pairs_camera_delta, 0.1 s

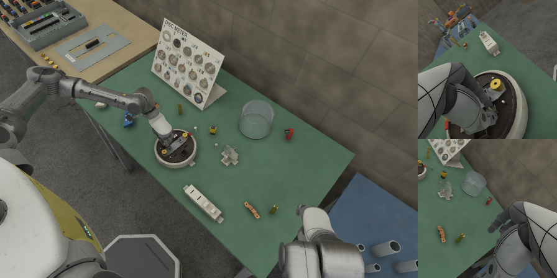R 247 250 709, -1 54 84, 23 -82 53, 54, tips 11 2 134, 16 99 135, 7 47 80, -11 43 71. L -199 19 1160, 1 56 83, -74 -55 38, 1, tips 17 -38 134, 17 -62 136, 7 -49 67, -11 -47 60. Base. Camera 1044, 1 -54 -84

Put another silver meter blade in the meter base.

R: position x=+0 y=+0 z=+0 grip=+1 thumb thumb_x=+0 thumb_y=+0 thumb_z=+0 index index_x=+0 index_y=+0 index_z=+0 middle middle_x=+0 middle_y=+0 middle_z=+0 ring ring_x=+0 ring_y=+0 ring_z=-1 | L: position x=+0 y=+0 z=+0 grip=+1 thumb thumb_x=+0 thumb_y=+1 thumb_z=+0 index index_x=+0 index_y=+0 index_z=-1 middle middle_x=+0 middle_y=+1 middle_z=+0 ring ring_x=+0 ring_y=+1 ring_z=+0 | base forward=+0 left=+0 turn_left=+0.0
